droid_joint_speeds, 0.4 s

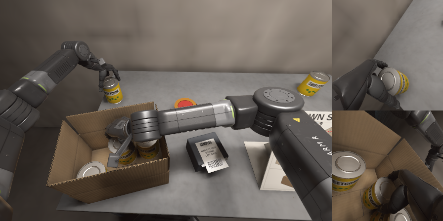R joints 81 3 -97 106 45 -56 50, 339 192 110, 5 8 -100, 44 90 9, 78, tips 14 1 124, 23 95 126, 6 94 125, -10 43 56, -22 42 51. L joints 75 38 -64 50 77 -63 -15, 654 342 107, -13 5 -99, -92 37 14, 96, tips 15 12 123, 23 -106 124, 6 -106 125, -10 -40 66, -22 -39 59. Torso joints 272. Base. Head 5 47. Camera 101 10 597, 64 6 -77, 9 -100 0

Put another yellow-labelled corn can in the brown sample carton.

[-0.01, 0.00, -0.01, 0.00, -0.01, 0.00, 0.00, 0.15, -0.004, -0.078, 0.003, 0.003, 0.040, -0.003, 0.000, 0.039, 0.003, 0.000, 0.000, 0.000, 0.000, 0.000, 0.000, 0.00, 0.00, 0.00, 0.00, 0.00, 0.00, 0.00, 0.31, 0.000, -0.034, 0.002, 0.000, 0.017, 0.002, 0.000, 0.041, 0.000, 0.000, 0.000, 0.000, 0.000, 0.000, 0.000, 0.000, 0.000, 0.000, 0.000, 0.00, 0.00]
